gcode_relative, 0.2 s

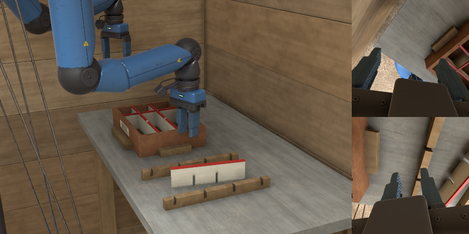R 389 -284 107, 0 0 -100, -13 -99 0, 34. L 604 199 216, 0 0 -100, 0 -100 0, 94. Base. Camera -614 -1040 601, 74 59 -34, 62 -79 -2

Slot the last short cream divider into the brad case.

T1 G91 G1 X-17.8 Y-26.8 Z-0.1 A0.1 B-0.2 C-7.9 S33.6
